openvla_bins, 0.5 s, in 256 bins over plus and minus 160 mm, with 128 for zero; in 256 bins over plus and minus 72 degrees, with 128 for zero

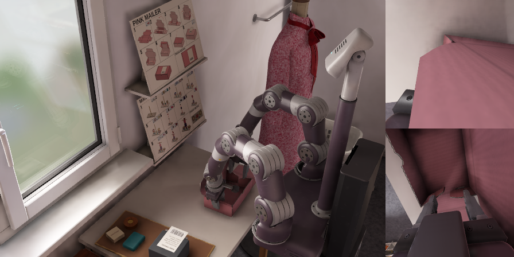R 210 206 2090, -7 88 47, -84 -31 45, 62. L 114 320 1956, 16 66 74, 49 -70 52, 38. Base. Camera 2151, 0 -83 -55

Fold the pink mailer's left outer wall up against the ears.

128 128 128 128 128 128 169 124 123 118 103 120 141 0 128 128 128
